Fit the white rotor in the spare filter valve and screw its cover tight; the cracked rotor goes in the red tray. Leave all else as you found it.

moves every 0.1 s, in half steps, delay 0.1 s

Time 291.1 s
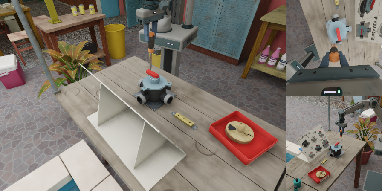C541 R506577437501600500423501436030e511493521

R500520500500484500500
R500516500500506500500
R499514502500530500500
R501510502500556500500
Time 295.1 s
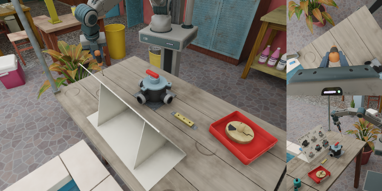C541 R436603452494594534598499519030e498526494

hold
R502498501500500500500
R500500500500500500504
R500506500
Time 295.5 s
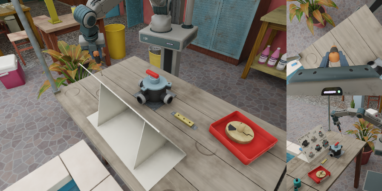C541 R436603452494594534598500519030e499526494

R501514498498500501500
R502520491493500498500
R503524481484500496500
R506524469474500495500
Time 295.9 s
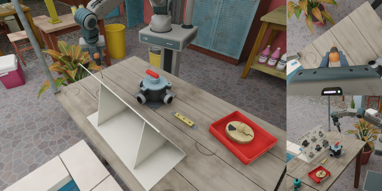C541 R437606450494595531598500519030e498526494

R511530457465500493500
R510536454460500490500
R510540454457500489500e476474527
R509544458456502490500
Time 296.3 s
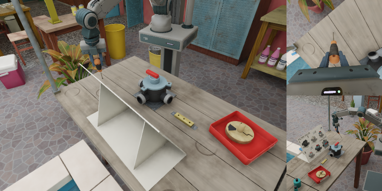C541 R438610442498600508598500520030e497523497

R510546460456502490500
R510552460459500488500
R509554458462500490500
R509562458469502492500
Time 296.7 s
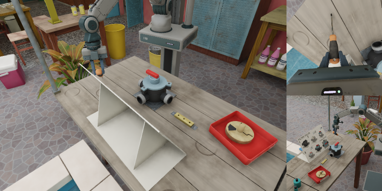C541 R440619432505597478598500520030e490520502

R508570460476502494500
R507572465
R507574471
R504568478496500499500
